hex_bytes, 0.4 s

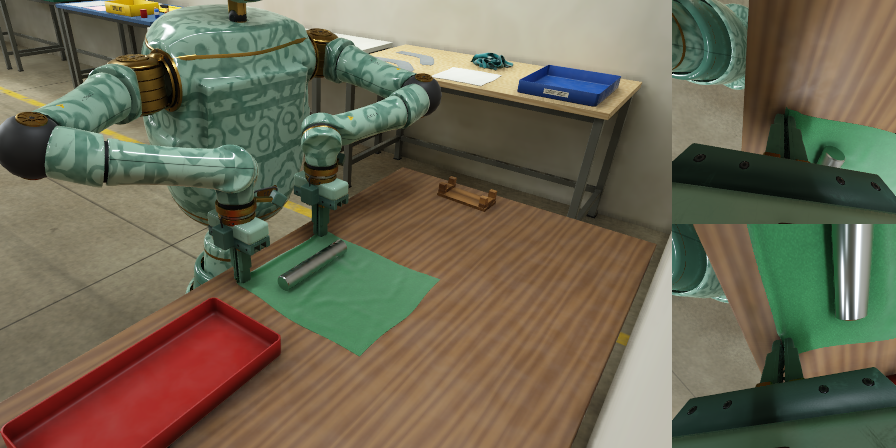R -161 558 783, 1 100 -1, 77 -1 -63, 4. L -20 558 953, 0 100 -1, 77 0 -64, 3. Base. Camera 571, 1 50 87, 100 -2 0

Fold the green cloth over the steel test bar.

80282F7FF803805801FFF8008267FF800800800FFF800800800
